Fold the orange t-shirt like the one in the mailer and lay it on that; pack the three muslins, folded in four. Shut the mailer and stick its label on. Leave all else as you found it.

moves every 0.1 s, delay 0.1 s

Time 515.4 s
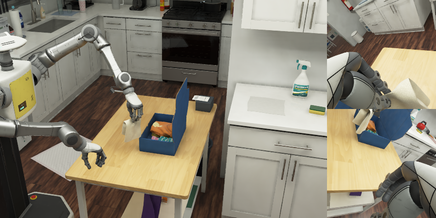C527 R414767621500600500579500562029t515528635i525573636m507573635r489574631e317687576 L459756717500600500431500573000t517461635i525446636m506444635r489448632e392652787

L517498517500487500500t502486496
L518499518501487500500t502486496
L518499518501488500500t502486496
L518499518501488499500t502486496
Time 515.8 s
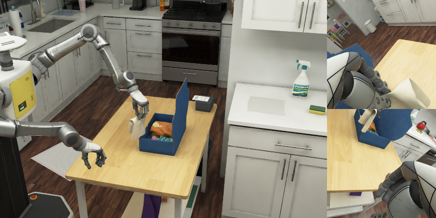C527 R414767621500600500579500562029t515528635i525573636m507573635r489574631e317687576 L467755724499600499419500559000t517461635i525446636m506444635r489448632e391651785

L519499519501487499500t502486496
L520499519501487499500t502486496
L520499519500488499500t502486495e505509497
L520499518500488499500t502486495e506511499
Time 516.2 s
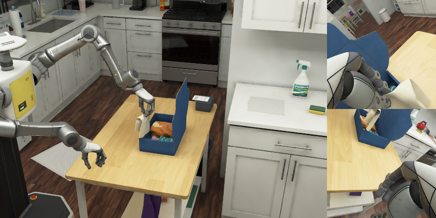C527 R414767621500600500579500562029t515528635i525573636m507573635r489574631e317687576 L477755733500600500409500541000t517461635i525445636m506444635r489448632e392653785

L519499517501488500500t502487496e506512500
L516499514501490500500t501486496e506513501
L512499512500493499500t502486496e506512502
L507499509500495499500t502486496e504509501
